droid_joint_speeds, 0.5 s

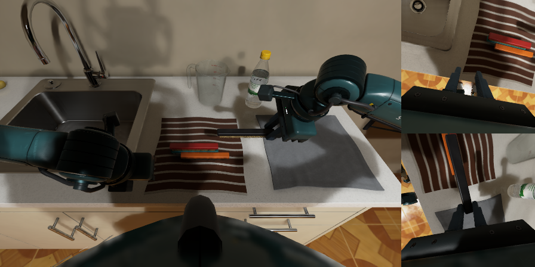R joints 66 56 -65 125 -112 83 -27, 439 -181 1049, 34 18 -92, 94 0 35, 21. L joints 83 47 -98 144 -128 90 98, 341 144 1013, 42 0 -91, -1 -100 0, 34. Torso joints 481. Base. Head 0 48. Camera 108 -1 1407, 67 0 -74, 0 -100 0

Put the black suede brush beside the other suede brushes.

[-0.10, -0.37, -0.18, -0.10, -0.34, 0.01, 0.25, 0.86, 0.00, 0.00, 0.00, 0.00, 0.00, 0.00, 0.00, 0.69, 0.000, 0.000, 0.000, 0.000, 0.00, 0.00]
